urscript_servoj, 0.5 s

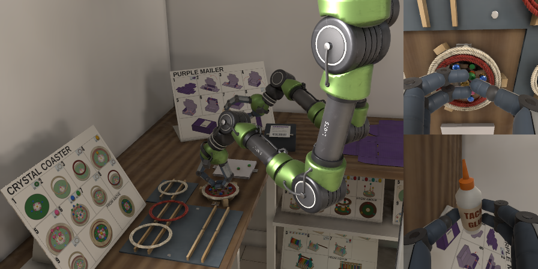R joints 37 2 108 31 -88 -57, 579 -382 932, 90 38 -21, 18 12 98, 26, tips 0 -22 146, 12 21 146, -12 21 146. L joints -33 4 105 -21 -75 -149, 490 2 823, 0 0 -100, 100 -2 0, 0, tips 0 8 130, 12 -11 132, -12 -6 130. Torso joints 598. Base. Camera -30 1235 1546, 38 -84 -38, -92 -39 -5
servoj([0.6530, 0.0409, 1.8810, 0.5443, -1.5287, -0.9871]) # right
rq_move(202) # right
set_thumb([0.000, -0.022, 0.146]) # right
set_index([0.012, 0.021, 0.146]) # right
set_middle([-0.012, 0.021, 0.146]) # right
servoj([-0.5721, 0.0764, 1.8320, -0.3591, -1.3066, -2.6020]) # left
rq_move(255) # left
set_thumb([0.000, 0.008, 0.130]) # left
set_index([0.012, -0.011, 0.132]) # left
set_middle([-0.012, -0.006, 0.130]) # left
set_torso([0.598])
set_base([0.000, 0.000, 0.0000])

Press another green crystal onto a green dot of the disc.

rq_move(232) # right
set_thumb([0.000, -0.014, 0.143]) # right
set_index([0.012, 0.015, 0.144]) # right
set_middle([-0.012, 0.014, 0.144]) # right
servoj([-0.5649, 0.0669, 1.8084, -0.3614, -1.2747, -2.5974]) # left
set_thumb([0.000, 0.005, 0.128]) # left
set_index([0.012, -0.006, 0.129]) # left
set_middle([-0.012, -0.005, 0.130]) # left
set_base([0.000, 0.000, 0.0001])
